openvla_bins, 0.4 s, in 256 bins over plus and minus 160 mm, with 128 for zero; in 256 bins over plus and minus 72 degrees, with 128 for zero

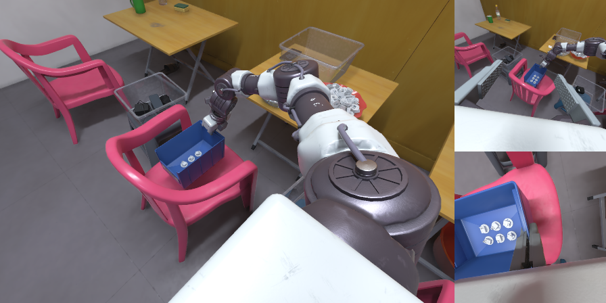R -68 -77 921, -25 41 88, 70 -55 46, 2. L -335 -28 230, 24 -48 85, 94 34 -7, 104. Camera 1115, 0 -62 -78

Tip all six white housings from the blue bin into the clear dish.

128 124 123 128 128 128 0 128 128 128 128 128 128 255
